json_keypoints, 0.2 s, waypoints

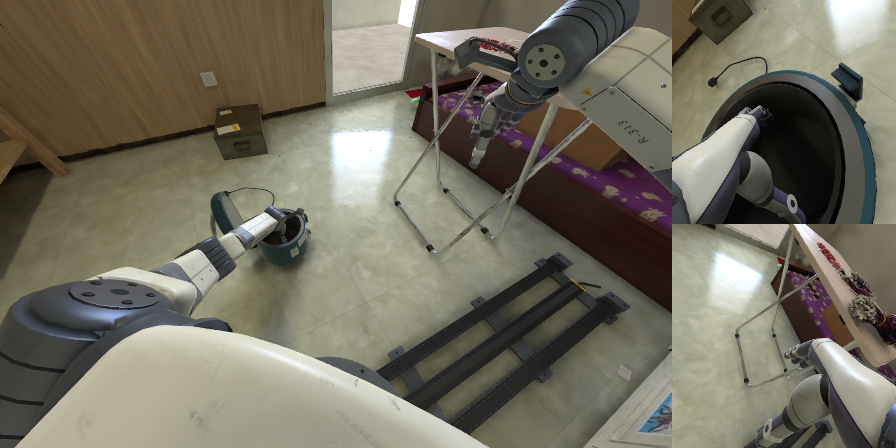R 621 -65 671, 0 0 -100, 100 0 0, 96, tips 15 -12 123, 21 106 124, 4 106 125, -13 107 122, -28 104 102. L 571 486 114, -9 -15 -99, -65 -74 17, 96, tips 9 15 118, 21 -130 106, 3 -130 109, -12 -131 104, -30 -122 86. Base. Camera 120 31 928, 58 26 -77, 41 -91 0
{"right": {"points": [621.4, -64.9, 791.5, 563.5, -64.9, 671.5, 679.5, -64.9, 671.5], "thumb": [14.9, -12.0, 123.1], "index": [21.1, 105.6, 124.2], "middle": [3.9, 106.3, 125.3], "ring": [-12.5, 106.7, 121.6], "little": [-28.1, 104.4, 102.2]}, "left": {"points": [581.1, 504.0, 231.9, 533.2, 443.1, 123.4, 608.3, 529.3, 103.9], "thumb": [8.9, 14.8, 118.4], "index": [21.1, -129.5, 106.4], "middle": [3.4, -130.2, 108.6], "ring": [-12.0, -131.3, 104.4], "little": [-30.3, -122.3, 86.4]}, "base": [0.0, 0.0, 0.000]}

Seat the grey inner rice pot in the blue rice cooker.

{"right": {"points": [621.5, -64.9, 791.5, 563.5, -64.9, 671.5, 679.5, -64.9, 671.5]}, "left": {"points": [581.1, 503.9, 231.4, 532.6, 442.8, 123.3, 607.6, 529.0, 103.2], "thumb": [18.9, 38.2, 106.4], "index": [21.1, -120.5, 114.9], "middle": [3.4, -125.7, 113.6], "ring": [-12.0, -121.3, 112.4], "little": [-29.3, -123.9, 83.9]}}
